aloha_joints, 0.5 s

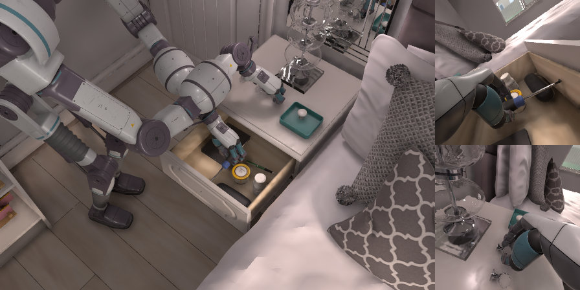R joints 62 -2 -68 79 -5 -81 101, 698 262 693, 14 28 -95, 89 -45 0, 16, tips 22 40 153, 34 75 154, 8 78 154. L joints 29 28 -45 100 -5 -37 37, 587 24 568, 23 -11 -97, -88 39 -26, 25, tips 21 -34 153, 33 -78 154, 9 -80 154. Torso joints 463. Base. Camera 793 -896 2018, -15 55 -82, 97 23 -3
[0.514, 0.484, -0.793, 1.752, -0.090, -0.645, 0.640, 0.21, 0.021, -0.034, 0.153, 0.033, -0.078, 0.154, 0.009, -0.080, 0.154, 1.076, -0.029, -1.194, 1.372, -0.087, -1.421, 1.771, 0.13, 0.022, 0.040, 0.153, 0.034, 0.075, 0.154, 0.008, 0.078, 0.154, 0.463, 0.000, 0.000, 0.000]

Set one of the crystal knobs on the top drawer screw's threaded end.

[0.514, 0.483, -0.796, 1.753, -0.087, -0.646, 0.640, 0.08, 0.027, -0.073, 0.137, 0.031, -0.060, 0.148, 0.008, -0.063, 0.147, 1.091, 0.076, -1.145, 1.571, -0.031, -1.518, 1.716, 0.00, 0.022, 0.057, 0.148, 0.033, 0.067, 0.152, 0.008, 0.069, 0.151, 0.463, 0.000, 0.000, 0.000]
